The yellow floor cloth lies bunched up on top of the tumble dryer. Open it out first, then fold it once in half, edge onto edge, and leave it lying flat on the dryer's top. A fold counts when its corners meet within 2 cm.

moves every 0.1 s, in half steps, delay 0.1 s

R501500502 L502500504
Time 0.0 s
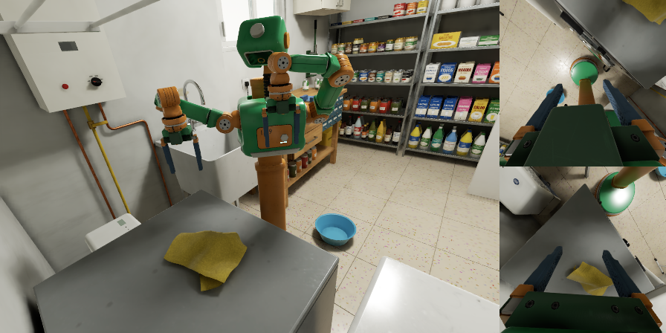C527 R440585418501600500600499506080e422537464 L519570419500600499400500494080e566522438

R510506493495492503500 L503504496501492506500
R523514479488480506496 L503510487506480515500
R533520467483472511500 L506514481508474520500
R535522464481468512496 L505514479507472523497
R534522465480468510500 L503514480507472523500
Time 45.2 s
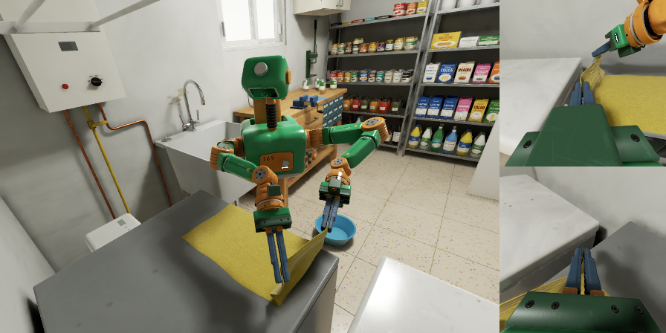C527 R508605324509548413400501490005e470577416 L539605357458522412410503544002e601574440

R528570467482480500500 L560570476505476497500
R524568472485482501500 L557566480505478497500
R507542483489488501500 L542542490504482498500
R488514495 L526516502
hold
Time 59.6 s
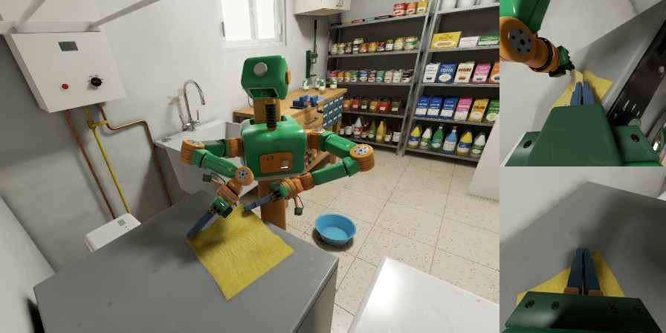C527 R443619377427556460483541589002e445571425 L484618402408514463482568571002e586591426

R486518512498506501500 L496514522497504499500
R491506505
hold
hold
R496500500498502501513 L505498511500504500513
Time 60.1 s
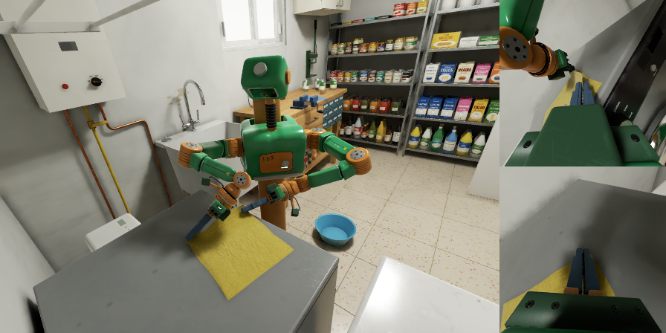C527 R441623380426556463486541590002e443573425 L482621405408515464484570570002e584593425

hold
R496500500
R498498505 L503498505
R495496512 L511498508
R491492518 L522500511
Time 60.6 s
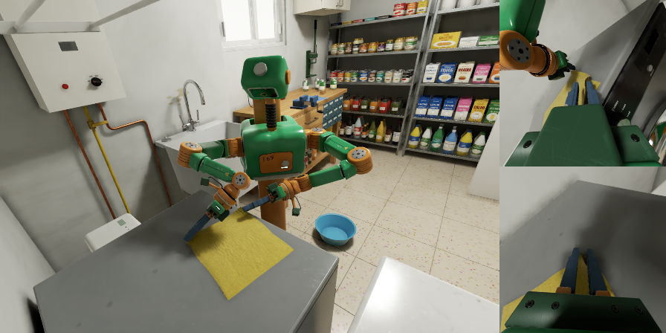C527 R440623380426556463487542590015e443573425 L483621406407515465485570570015e585593425

R489490522 L529500512
R487490523500502500503 L530498514500500500503
R485486523 L527494513
R482480527503500501507e484482522 L526486511503500501509
R476462532506496504500e478474532 L522468511508498498500
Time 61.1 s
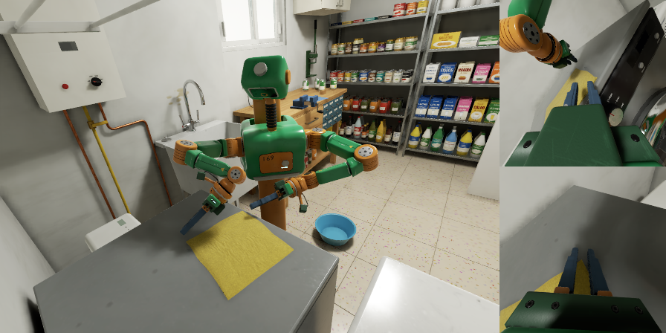C527 R436620385426556463487542590025e438572429 L490620409407515465485570570025e592593429

R473446539510494506507e472470541 L518452513513498495507
R470438542510492506500e471472549 L514444515518498495500
R470436542511492508508e474476550 L514442513518498495508
R470434542513494507500e478474554 L514440509516496496500
R474438541513494507500e485474553 L513444507516496496500
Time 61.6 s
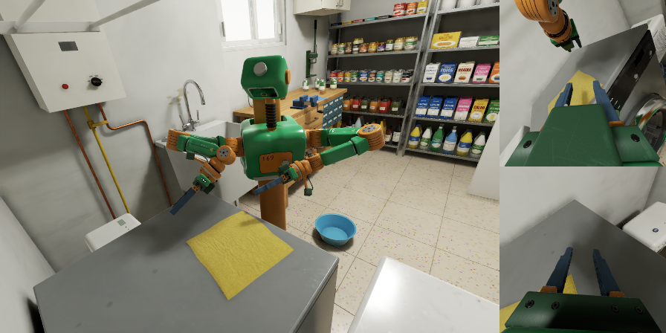C527 R429605395426556463479533592040e430565441 L494606412409523466486560579040e596576434

R484462526e492482533 L507466505
L504486503
hold
hold
R502498504
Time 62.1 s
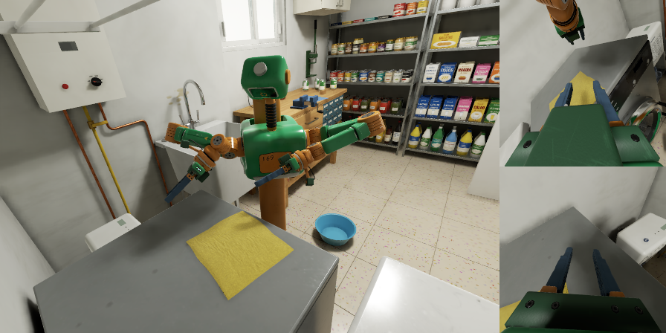C527 R426599399426556463476529593040e428562448 L496600412410527466485555582040e597567439

hold
hold
hold
L501500502
hold
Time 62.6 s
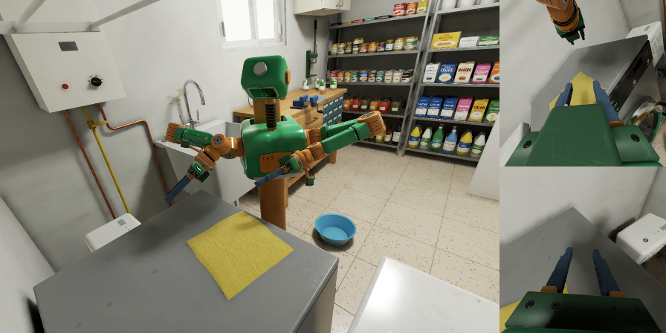C527 R426599399425556464476529593040e428562448 L496600413410526466485555582040e597567439

hold
hold
hold
hold
hold
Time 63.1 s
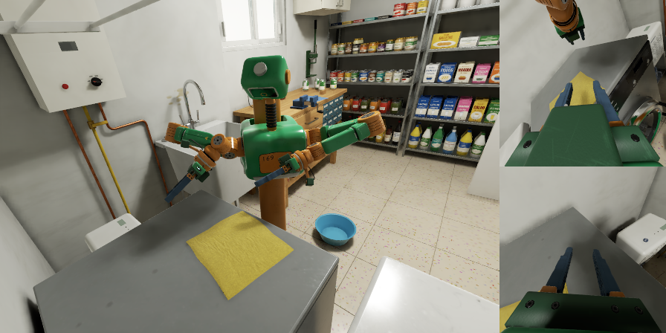C527 R426599399425556464476529593040e428562448 L496600413410526466485555582040e597567439

done
